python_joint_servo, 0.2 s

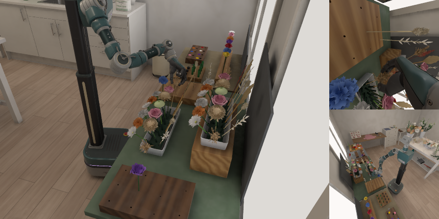R joints 33 36 -50 100 0 -99 25, 528 -266 160, -18 -67 -72, 98 -7 -18, 30, tips 15 24 124, 23 69 125, 6 69 125, -10 40 59, -20 38 56. Torso joints 887. Base. Camera 479 -1552 893, -1 81 -59, 100 3 3
arm.servo_j([0.576, 0.636, -0.878, 1.742, 0.006, -1.728, 0.439])
arm.gripper.move(0.030)
arm.move_thumb(0.015, 0.024, 0.124)
arm.move_index(0.023, 0.069, 0.125)
arm.move_middle(0.006, 0.069, 0.125)
arm.move_ring(-0.010, 0.040, 0.059)
arm.move_little(-0.020, 0.038, 0.056)
torso.move(0.887)
base.move(0.000, 0.000, 0.000)

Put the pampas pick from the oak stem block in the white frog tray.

arm.servo_j([0.551, 0.657, -0.874, 1.736, 0.004, -1.691, 0.450])
arm.gripper.move(0.015)
arm.move_thumb(0.016, 0.029, 0.123)
arm.move_index(0.023, 0.065, 0.124)
arm.move_middle(0.006, 0.067, 0.124)
arm.move_little(-0.019, 0.038, 0.056)
